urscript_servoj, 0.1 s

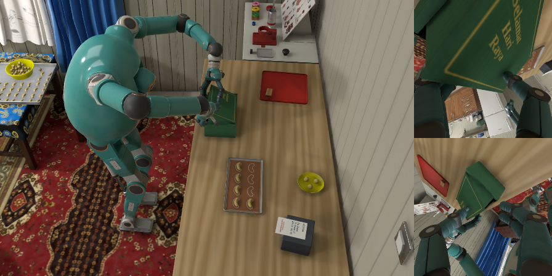R joints 122 78 -123 112 145 -32 156, 463 -156 205, 15 61 -78, -70 -49 -52, 58, tips 0 -38 145, 12 37 147, -12 37 147. L joints 69 54 -56 101 -80 63 14, 456 51 124, -5 -60 -80, 79 -51 34, 71, tips 0 45 145, 12 -45 147, -12 -41 147. Torso joints 474. Base. Camera 534 -1634 1573, -4 70 -71, 100 6 0
servoj([2.1371, 1.3629, -2.1488, 1.9465, 2.5334, -0.5666, 2.7312]) # right
rq_move(137) # right
set_thumb([0.000, -0.038, 0.145]) # right
set_index([0.012, 0.037, 0.147]) # right
set_middle([-0.012, 0.037, 0.147]) # right
servoj([1.2000, 0.9432, -0.9813, 1.7638, -1.3880, 1.1034, 0.2418]) # left
rq_move(112) # left
set_thumb([0.000, 0.045, 0.145]) # left
set_index([0.012, -0.045, 0.147]) # left
set_middle([-0.012, -0.041, 0.147]) # left
set_torso([0.474])
set_base([0.000, 0.000, 0.0000])

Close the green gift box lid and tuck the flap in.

rq_move(136) # right
set_thumb([0.000, -0.038, 0.146]) # right
set_index([0.012, 0.038, 0.147]) # right
servoj([1.1973, 0.9447, -0.9821, 1.7677, -1.3901, 1.1009, 0.2429]) # left
rq_move(110) # left
set_thumb([0.000, 0.046, 0.145]) # left
set_index([0.012, -0.044, 0.147]) # left
set_middle([-0.012, -0.042, 0.147]) # left
